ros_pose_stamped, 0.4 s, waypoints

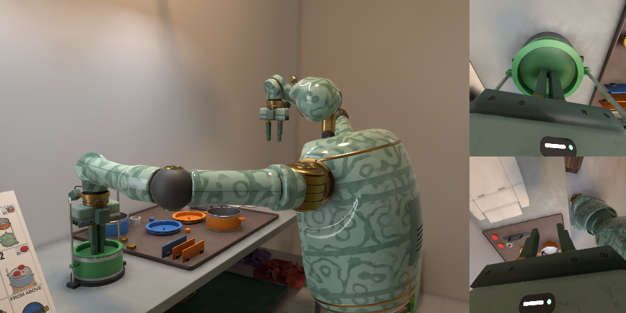R 463 -355 308, -1 0 -100, -100 -1 1, 36. L 587 448 73, 0 1 -100, -26 -96 0, 7. Base. Camera -222 1130 462, 50 -85 -14, -86 -51 1
right_pose: {position: {x: 0.4630, y: -0.3549, z: 0.3082}, orientation: {x: 0.709, y: -0.705, z: -0.001, w: 0.003}}
right_gripper: {position: 0.0358}
left_pose: {position: {x: 0.5874, y: 0.4482, z: 0.0732}, orientation: {x: -0.991, y: 0.132, z: 0.002, w: 0.003}}
left_gripper: {position: 0.0066}
base: {forward: 0.0000, left: 0.0000, turn_left: 0.000}

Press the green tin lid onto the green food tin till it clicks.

right_pose: {position: {x: 0.4636, y: -0.3546, z: 0.3078}, orientation: {x: 0.709, y: -0.705, z: -0.002, w: 0.003}}
left_pose: {position: {x: 0.5869, y: 0.4479, z: 0.0577}, orientation: {x: -0.991, y: 0.132, z: 0.004, w: 0.003}}
left_gripper: {position: 0.0004}
base: {forward: -0.0001, left: -0.0001, turn_left: 0.000}
